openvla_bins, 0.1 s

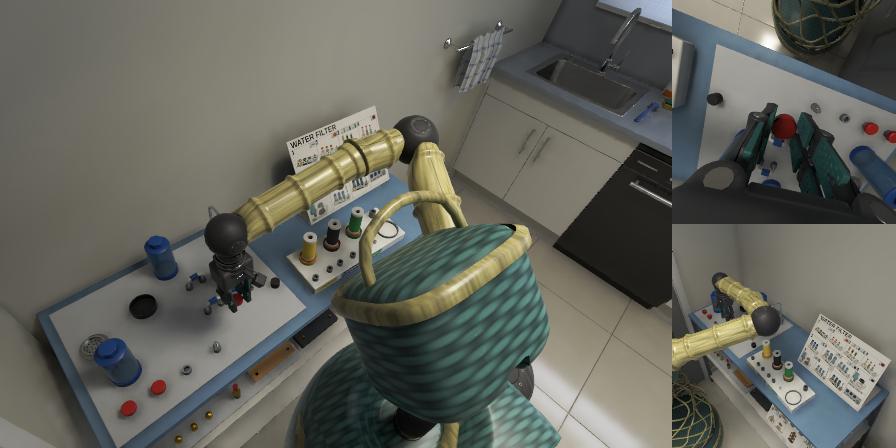R -243 176 911, -12 67 73, -67 49 -56, 29. Camera 986, 11 -67 -73

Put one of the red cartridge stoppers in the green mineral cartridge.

141 116 136 128 128 128 35
